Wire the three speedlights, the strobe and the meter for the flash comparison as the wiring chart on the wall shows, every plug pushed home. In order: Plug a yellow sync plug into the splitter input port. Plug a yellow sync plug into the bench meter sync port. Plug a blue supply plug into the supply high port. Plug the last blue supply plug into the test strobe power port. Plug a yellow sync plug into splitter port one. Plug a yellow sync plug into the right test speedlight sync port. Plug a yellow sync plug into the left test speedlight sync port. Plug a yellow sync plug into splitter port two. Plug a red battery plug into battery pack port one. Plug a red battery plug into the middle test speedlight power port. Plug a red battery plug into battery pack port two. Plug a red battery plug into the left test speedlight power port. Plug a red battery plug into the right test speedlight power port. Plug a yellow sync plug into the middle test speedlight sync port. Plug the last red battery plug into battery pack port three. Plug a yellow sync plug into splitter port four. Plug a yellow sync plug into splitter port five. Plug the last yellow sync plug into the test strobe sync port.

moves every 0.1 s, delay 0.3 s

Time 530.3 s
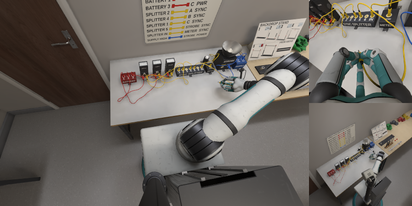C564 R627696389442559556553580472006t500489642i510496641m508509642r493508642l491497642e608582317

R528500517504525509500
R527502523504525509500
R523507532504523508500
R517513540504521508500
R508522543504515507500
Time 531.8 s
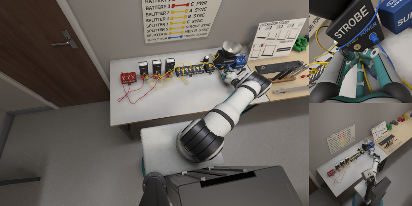C564 R649715432486533593504594467006t500489642i510496641m508509642r493508642l491497642e607618329

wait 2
R499499503501500500500
R498498507502500500500
R498498507
R498498504
R499498503
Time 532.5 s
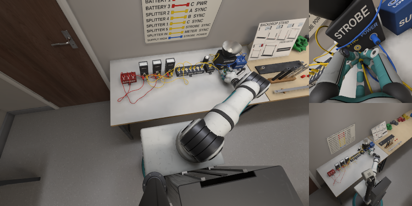C564 R649715434486532594504595468006t500489642i510496641m508509642r493508642l491497642e607619330

R498499504
R498499504
R499499504
R499499503
hold
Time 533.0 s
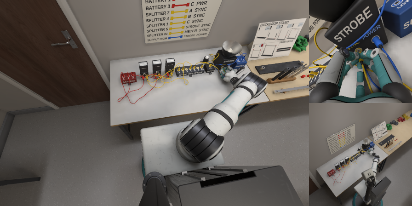C564 R648715437486531594504595469006t500490642i510496641m508509642r493508642l491497642e606621331

hold
R498499504
R498499508
R498499509
R497498511
R497499513
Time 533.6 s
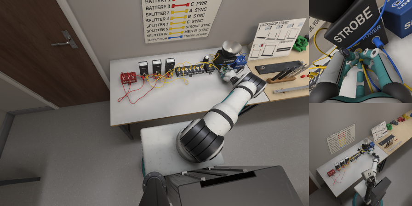C564 R648715438486531594504595469006t500490642i510496641m508509642r493508642l491497642e605621331

R497499514
R497499512
R497499511
R498499506
R499499501
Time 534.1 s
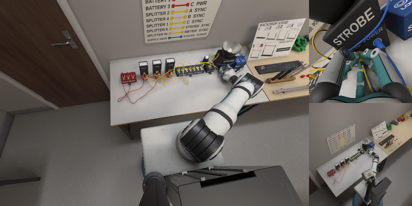C564 R648715441486531594504595469006t500490641i510497641m508509642r493509642l490497641e604623333

R499499499
R499499498
R499499498
hold
hold
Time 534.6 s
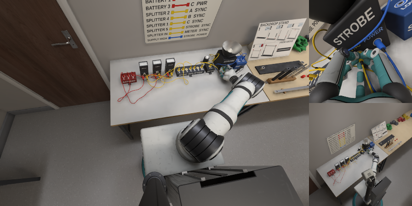C564 R648715439486531594504595469006t500490642i510497641m508509642r493509642l491497641e605622332

R498499501
R498499504m481475474r519475473
Rt500514491i478508484m485481483r515481483l522507483
R499499502t500501500i494502498m495495497r505495497l505502497
R499499501t500492504i507498504m503506504r497506504l492498504
R499499500t500491504i509498504m504508504r495508504l490497504
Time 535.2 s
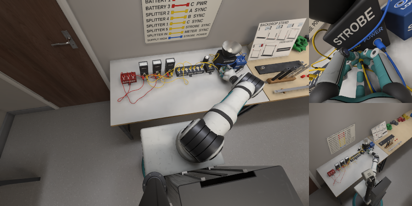C564 R648715440486531594504595469006t500490642i510496641m508509642r493508642l490497642e605622332

R499499500t500491504i510498505m505508504r495508504l490497505
R500499497t500496502i506499503m503504502r497505502l495498503
R501498493i501499501m501501501r499501501l499500501
R501498489t500497501i501499500m501502501r499501500l499500500
R502498486t500496499i503499499m503504500r498503499l497499499
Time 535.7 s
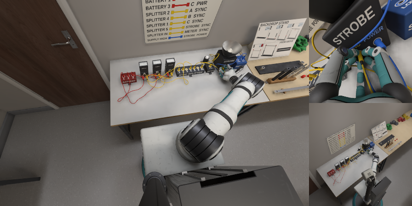C564 R648715439486531594504595469024t500481646i519494647m512516646r488516647l481494647e604622332

R502499484t500500499i501500500m501502500r500501500l500500499
R502499483t500498500i503499500m503504500r498503500l497499500
R501498485t500495500i505498500m504506500r497504500l495498500
R501498490m504507500r497504500
R500499495m504506500
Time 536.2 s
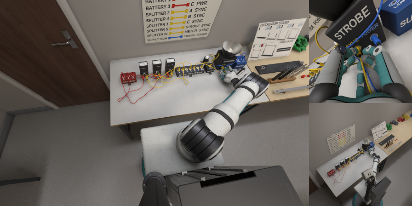C564 R649715433486531594504595469030t500477646i522493647m514519647r487518647l479493646e606620330

hold
Rm502505500
hold
hold
Rm501505501
Rm501505502
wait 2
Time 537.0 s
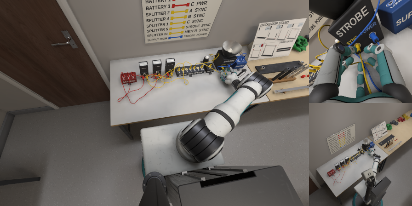C564 R649715430486531594505595469040t500472646i526491647m517523646r484523647l474491646e608617328

R500490494
R501479490
R502464485
R503456480499501501500t500498500i502499500m501502501r499502500l498499500
R504455472498504502500t500494500i506498500m502502500r496505500l494498500
R504460466497505504500t500491500i509497500m504504499r495507500l491497500
R505464462497506504500i508498500r495507500l492498500
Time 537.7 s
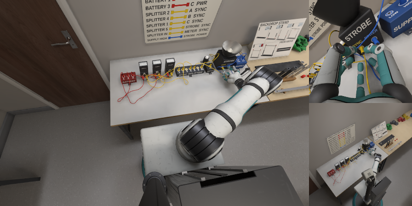C564 R650707426486531594504595469043t500472646i526491647m518527647r484523647l474491646e608608327

R506468462497507504500t500496500r497504500
R504476471498505503500
R501485483499502502500t500499500
R500493493
R500497498
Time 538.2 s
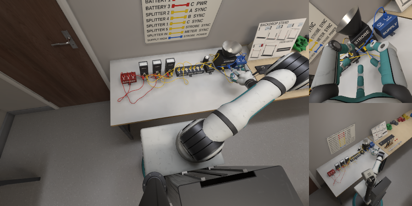C564 R653686408495536593495593464059t500463646i536488647m522531646r478530647l464488646e608582317

R500499499500500500500
hold
hold
hold
hold
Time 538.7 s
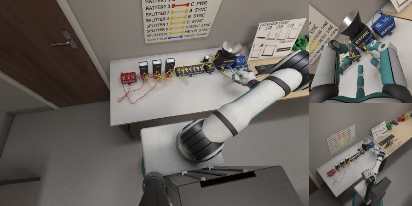C564 R654683405496536593493593464060t500462646i536488647m522531646r478530647l464488646e607577314

hold
hold
hold
hold
hold
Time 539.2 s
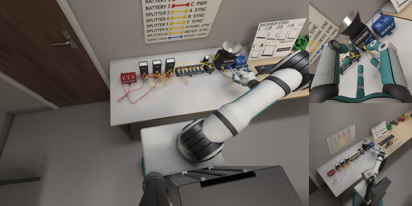C564 R654683405496536593493593464060t500462646i536488647m522531646r478530647l464488646e607577314

hold
hold
hold
hold
hold
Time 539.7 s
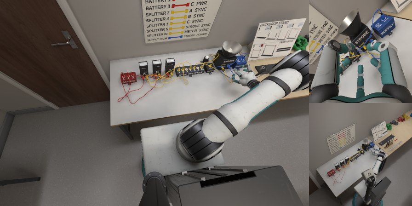C564 R654683405496536593493593464060t500462646i536488647m522531646r478530647l464488646e607577315

done
